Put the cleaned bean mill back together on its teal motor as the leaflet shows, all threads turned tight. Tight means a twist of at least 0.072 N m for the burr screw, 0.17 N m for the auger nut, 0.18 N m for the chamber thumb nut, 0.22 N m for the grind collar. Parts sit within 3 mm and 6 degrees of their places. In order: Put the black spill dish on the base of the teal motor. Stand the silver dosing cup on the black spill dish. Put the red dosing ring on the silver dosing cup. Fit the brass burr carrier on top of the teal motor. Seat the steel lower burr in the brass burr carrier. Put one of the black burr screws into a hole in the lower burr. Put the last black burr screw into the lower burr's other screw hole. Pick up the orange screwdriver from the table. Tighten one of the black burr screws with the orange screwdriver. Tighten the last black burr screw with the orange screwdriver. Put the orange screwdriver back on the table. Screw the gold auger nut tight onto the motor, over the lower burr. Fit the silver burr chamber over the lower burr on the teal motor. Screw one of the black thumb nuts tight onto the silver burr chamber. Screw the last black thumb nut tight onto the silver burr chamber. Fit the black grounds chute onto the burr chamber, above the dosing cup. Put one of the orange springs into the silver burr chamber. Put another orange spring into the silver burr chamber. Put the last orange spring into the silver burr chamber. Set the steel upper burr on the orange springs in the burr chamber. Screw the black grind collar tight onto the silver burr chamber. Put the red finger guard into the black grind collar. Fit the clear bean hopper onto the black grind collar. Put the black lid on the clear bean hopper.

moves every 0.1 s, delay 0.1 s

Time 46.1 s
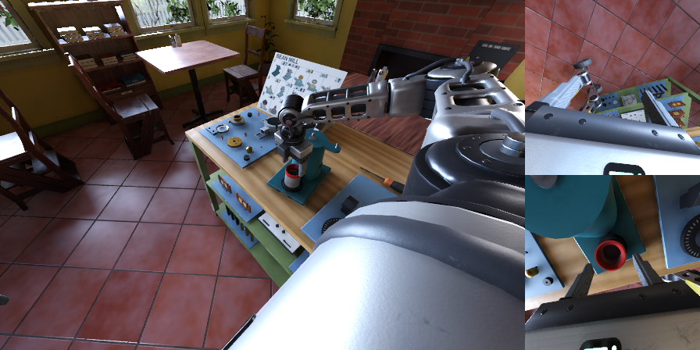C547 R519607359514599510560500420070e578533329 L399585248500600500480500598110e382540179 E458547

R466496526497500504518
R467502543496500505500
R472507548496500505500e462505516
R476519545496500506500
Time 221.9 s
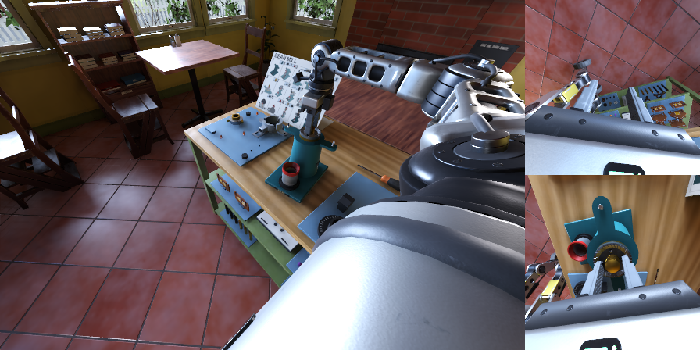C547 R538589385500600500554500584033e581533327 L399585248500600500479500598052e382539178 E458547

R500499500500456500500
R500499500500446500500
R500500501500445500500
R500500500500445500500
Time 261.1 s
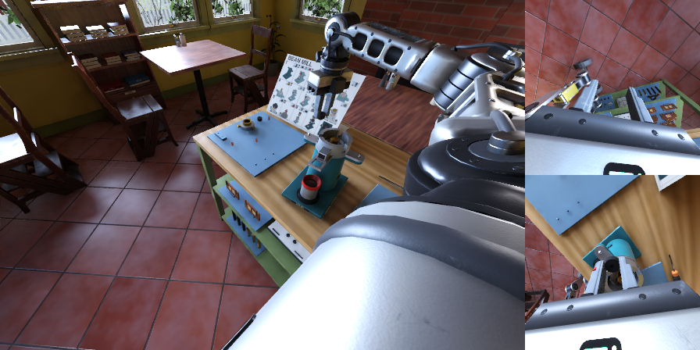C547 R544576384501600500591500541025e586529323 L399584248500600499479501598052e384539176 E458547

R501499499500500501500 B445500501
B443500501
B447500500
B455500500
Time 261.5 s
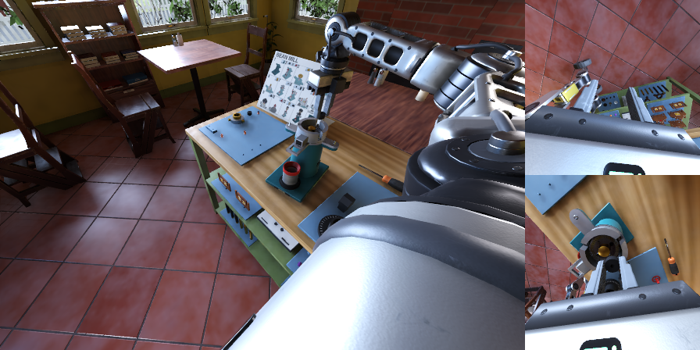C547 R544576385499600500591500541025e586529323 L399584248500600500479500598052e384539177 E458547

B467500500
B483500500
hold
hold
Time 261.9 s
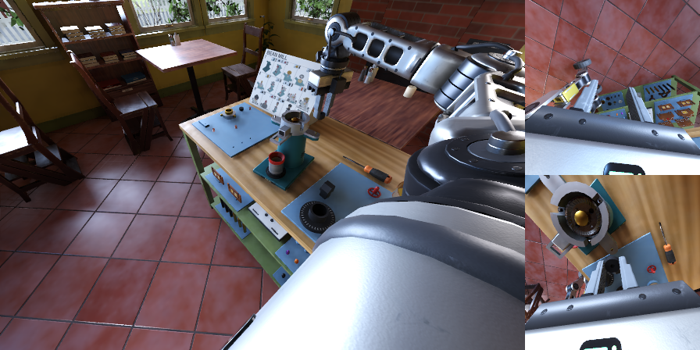C547 R544575385499600500591501541025e583529326 L399584248500600500479500598052e381539179 E458547

hold
hold
hold
hold
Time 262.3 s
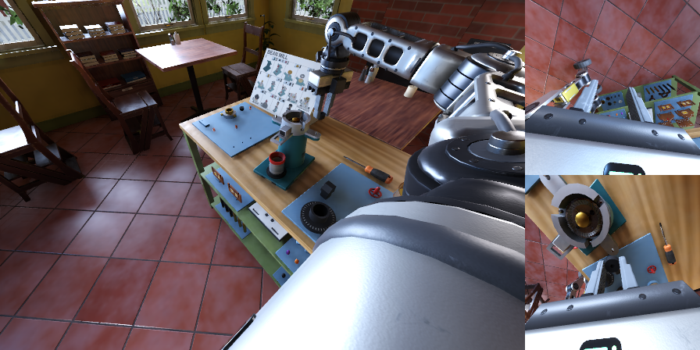C547 R544576385500600500591500541025e584529325 L399584248500600500479500598052e382539179 E458547

hold
R500511500
R500522500500501500500
R500525500500505500500
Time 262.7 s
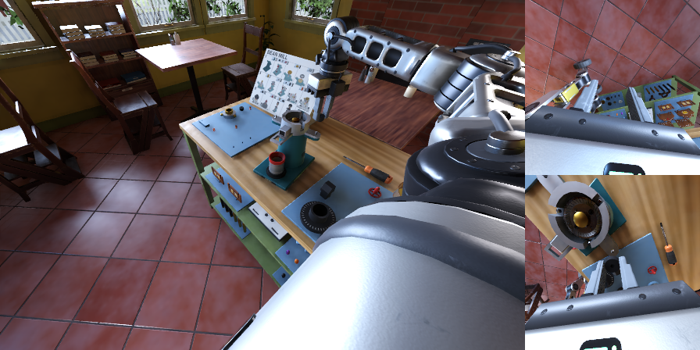C547 R544580385500600500592500540025e584530325 L399584248500600500479500598052e382539179 E458547

R500522500500511500500
R500518500500523500500
R500514500500531500500
R500507500500521500500
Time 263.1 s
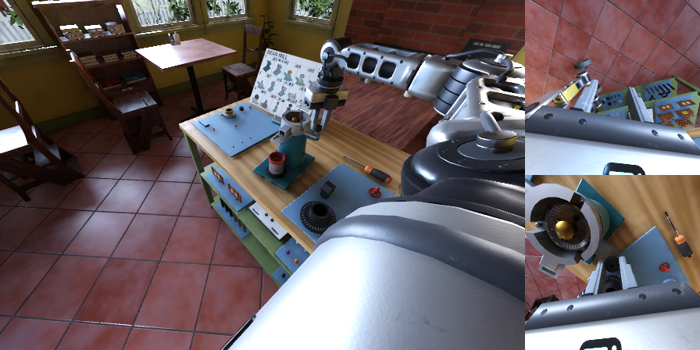C547 R544589385500600500600500510025e584531325 L399584248500600500479500598052e382539179 E458547

R500503500500507500500
hold
hold
R500499499
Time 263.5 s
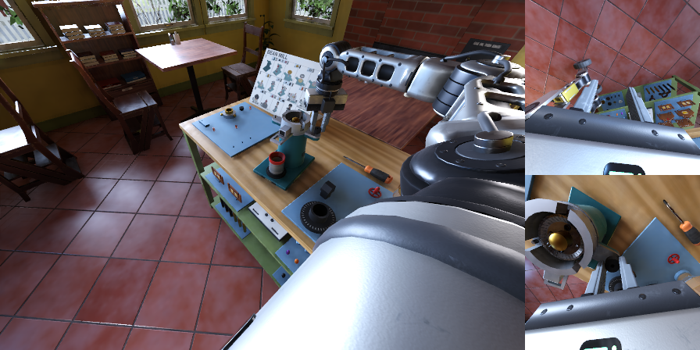C547 R544589385500600500600500503024e584531325 L399584248500600500479500598052e382539178 E458547

hold
R500500499500507500500
R500502499500520500500
R500503499500522500500
R500503499500512500500
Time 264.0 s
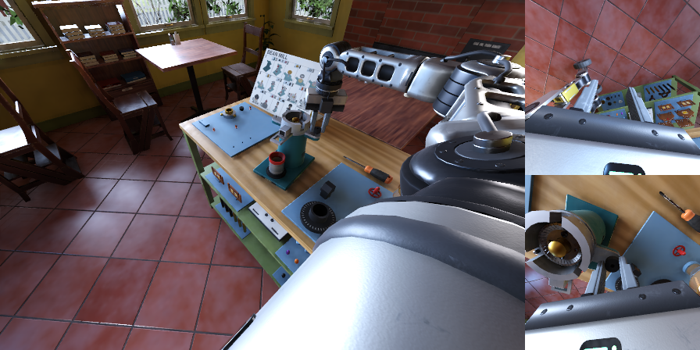C547 R544590385500600500598500480024e584531325 L399584248500600500479500598052e382539179 E458547

hold
hold
R500502499500524500500
R500502499500548500500
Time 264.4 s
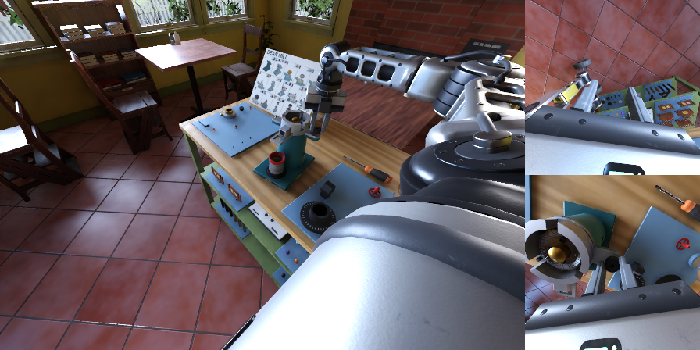C547 R544589385500600500594500466024e584531325 L399584248500600500479500598052e382539179 E458547

R501502499499557500500
R501502499499557500500
R500502499500557500500
R500502499500558500500
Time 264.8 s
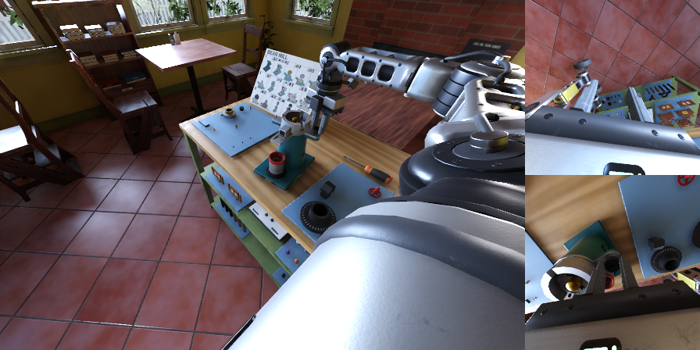C547 R544589385500600500536500407024e584531325 L399584248500600500479500598052e382539179 E458547

R501502499499558500500
R501502499499557500500
R501502499500558500500
R501502499499558500500
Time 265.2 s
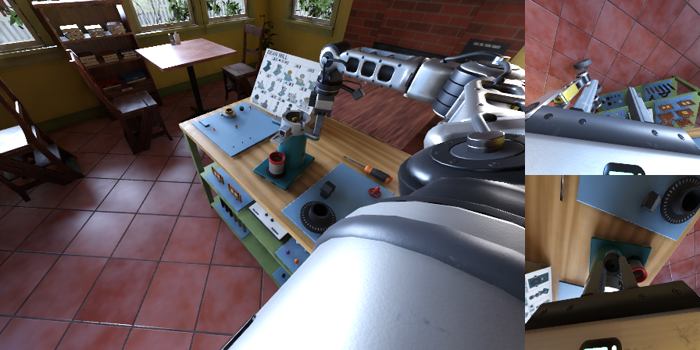C547 R544590385500600501443500418024e584531325 L399584248500600500479500598052e382539179 E458547

R501502499499558500500
R500502499499558500500
R500502499499557500500
R500502499499557500500
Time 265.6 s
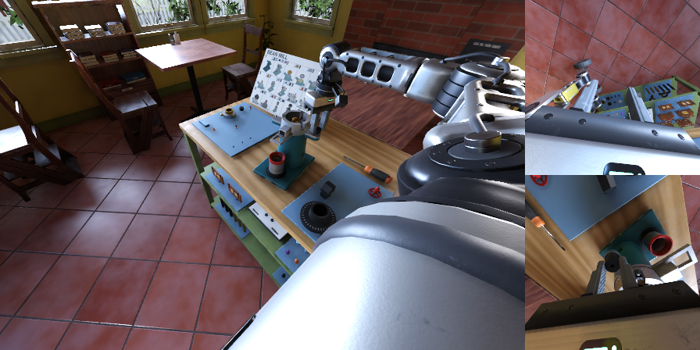C547 R544590385500600500402500479024e584532325 L399584248500600500479500598052e382539179 E458547

R500502498499558500500
R500502498499558500500
R500502499499557500500
R500502499499557500500
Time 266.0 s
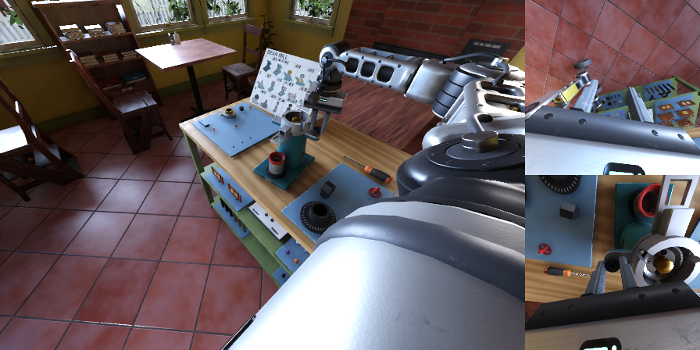C547 R544590385500600500421500561024e584532325 L399584248500600500479500598052e382539179 E458547

R500502499500558501500e502496501
R500502499500558501500
R500502499499558500500
R500502499499558500500
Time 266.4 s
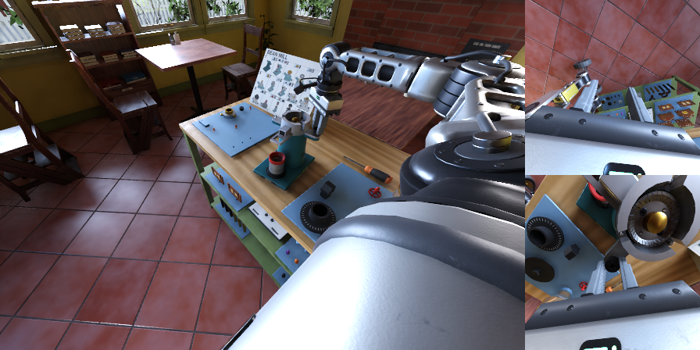C547 R544590385500600500495500600024e584531325 L399584248500600500479500598052e382539179 E458547

R500502499499557500500
R500502499499553500500
R500502499499534500500
hold
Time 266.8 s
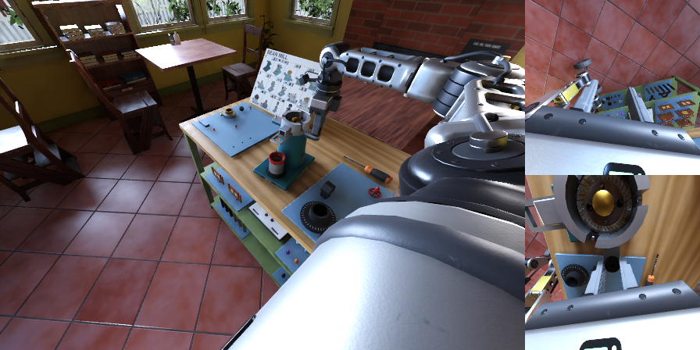C547 R544590385500600500562500579024e584531325 L399584248500600500479500598052e382539179 E458547

hold
hold
R500501499499500500510
R500500499499496500500
R500500499500475500500
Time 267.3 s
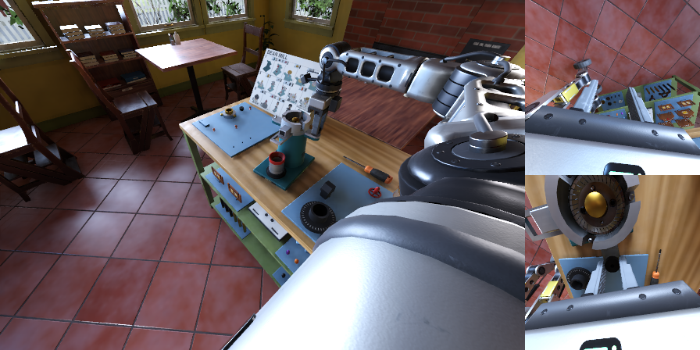C547 R544590385500600500563500578035e584531325 L399584248500600500479500598052e382539179 E458547

R500500500500453501500
R500500500500443500500
R500500500500441500500
R500500500500441500500
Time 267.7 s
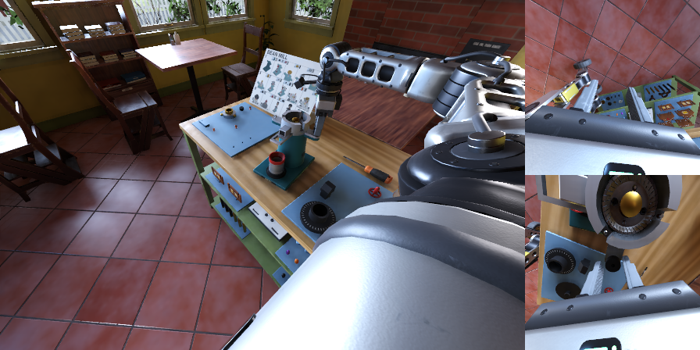C547 R544590385500600500498500600034e584531325 L399584248500600500479500598052e382539179 E458547

R500500500500441500500
R500500500500441500500
R500500500500441500500
R500500500500440500500
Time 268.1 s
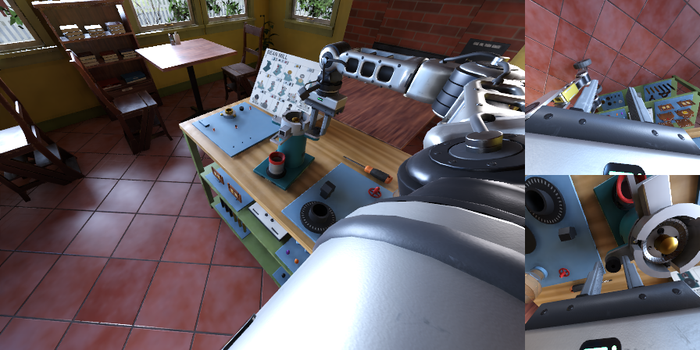C547 R544590385500600500415500552034e584532325 L399584248500600500479500598052e382539179 E458547

R500500500500440500500
R500500500500441501500
R500500500500441501500
R501500500501441500500
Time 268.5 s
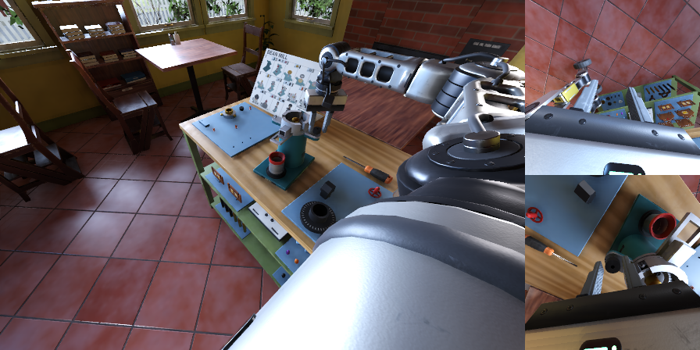C547 R544590384500600499406499466034e584532325 L399584248500600500479500598052e382539179 E458547

R500500500501441500500
R500500500500441500500
R500500500500441500500
R500500500500440500500
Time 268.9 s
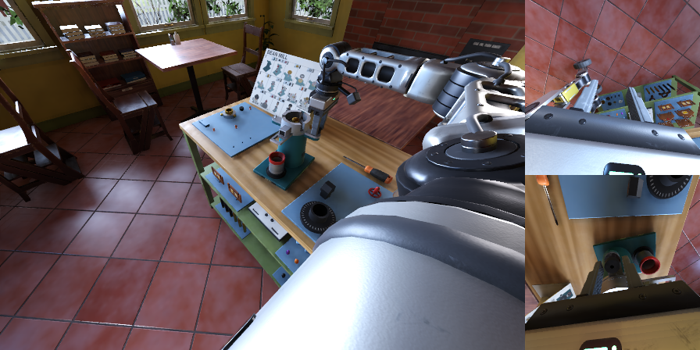C547 R544590385500600500457500409034e584532325 L399584248500600500479500598052e382539179 E458547

R500500500500440500500e501496501
R500500500500441500500
R500500501500441500500
R500501500500441500500
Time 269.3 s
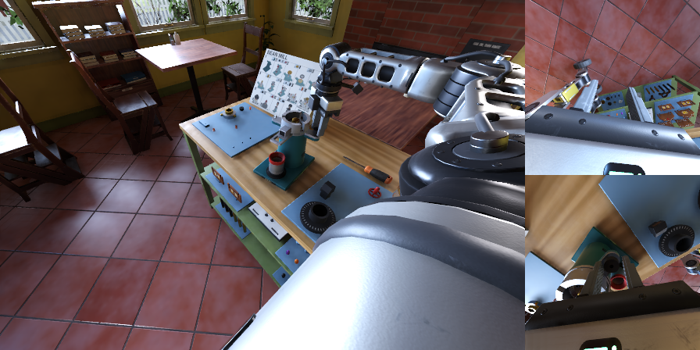C547 R544590385500600500544500410034e584531325 L399585248500600500479500598052e382539179 E458547

R500500500500441500500
R500499500500441500500
R500500500500441500500
R500501500500440500500
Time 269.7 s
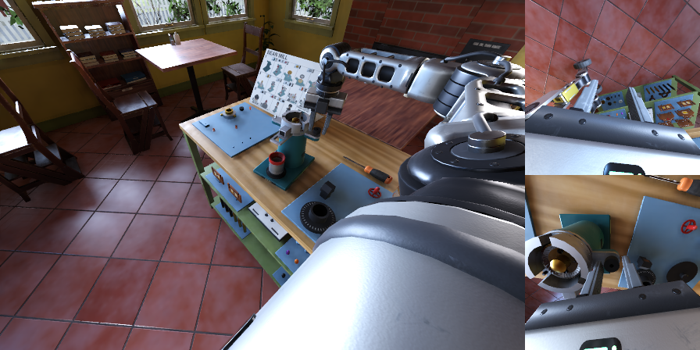C547 R544590385500600500599500489034e584531325 L399585248500600500479500598052e382539179 E458547

R500500500500444500479
R500499500500466500500
R500500500500488500500
hold
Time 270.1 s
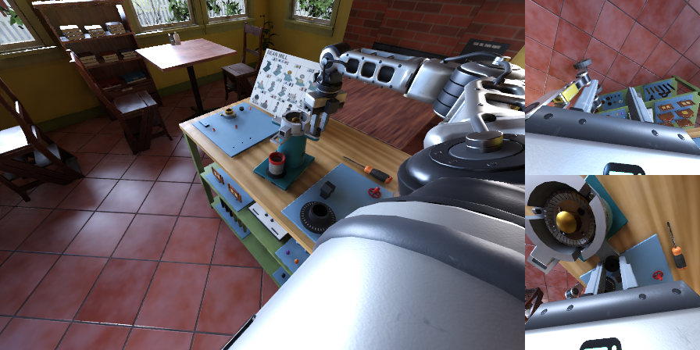C547 R544590385500600500591500541025e584531325 L399585248500600500479500598052e382539179 E458547

hold
hold
R500500500500525500500
R500500500500550500500
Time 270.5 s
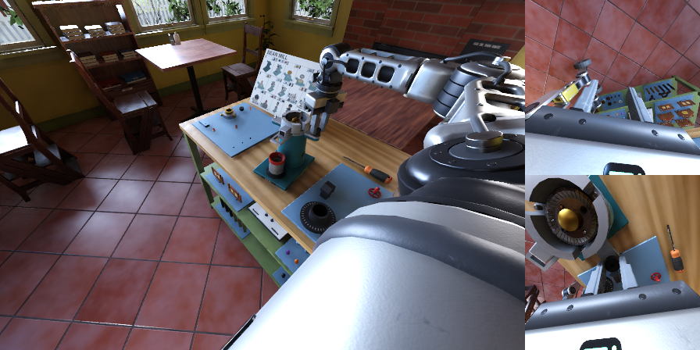C547 R544590385500600500598500517025e584532325 L399585248500600500479500598052e382539179 E458547

R500500500500559500500
R500500500500559500500
R501500500500559500500
R501500500500559500500
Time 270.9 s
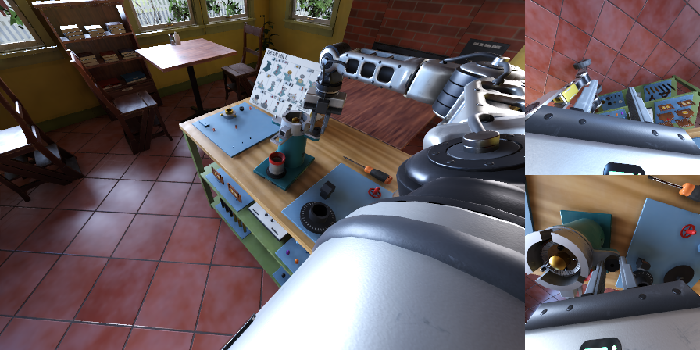C547 R544590385500600500582500443025e584532325 L399585248500600500479500598052e382539179 E458547

R501500500500560500500
R501500500500560500500
R501500500499560500500
R502500499499559500500
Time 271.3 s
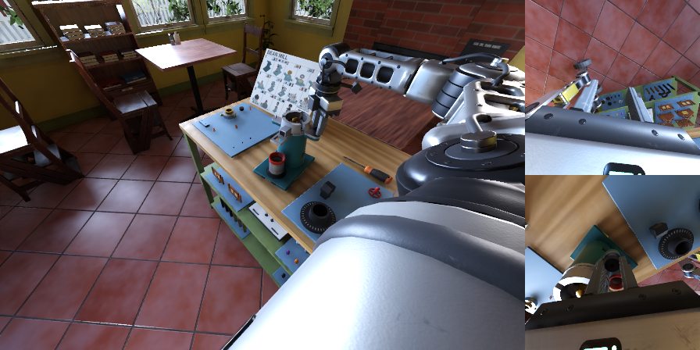C547 R543590385500600500496500400025e584532325 L399585248500600500479500598052e382539179 E458547

R502500499500559500500
R502500499500560500500
R502500498499560500500
R501500498499559500500
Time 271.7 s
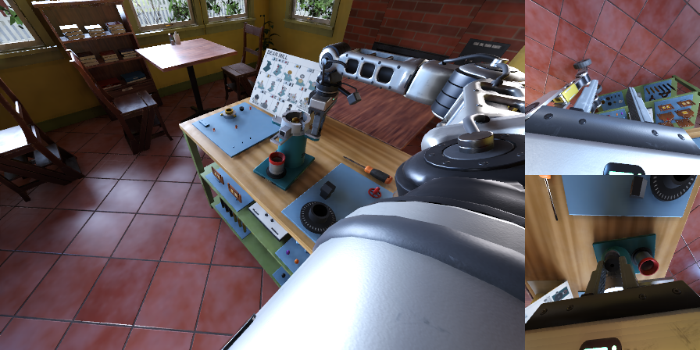C547 R544590385500600501419500441025e584532325 L399585248500600500479500598052e382539178 E458547

R501500498499559500500
R501500498499560500500e501497501
R501500497499560500500
R501500497499559500500
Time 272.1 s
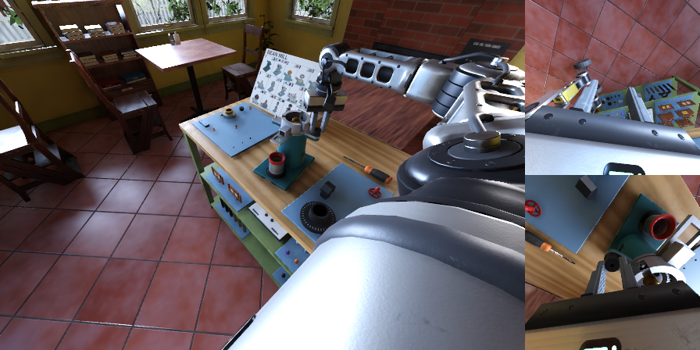C547 R544590385500600501401500516025e584531325 L399585248500600500479500598052e382539178 E458547

R500500497499559501500
R500500497499559501500
R500500498499559501500
R499500498499559501500
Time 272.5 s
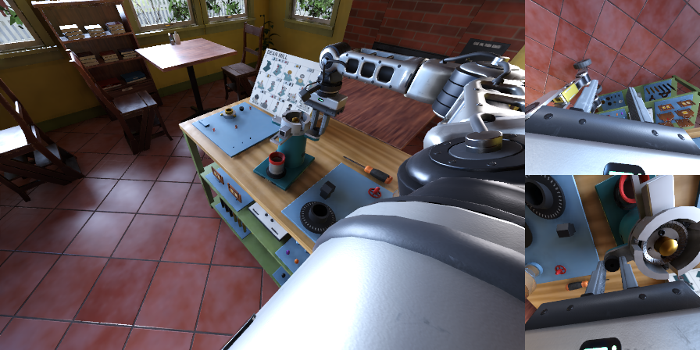C547 R544590385500600500460500592025e584532325 L399584248500600500479500598052e382539178 E458547

R499500498499560500500
R499500498499560500500
R499500499500559500500
R499500499500555500500
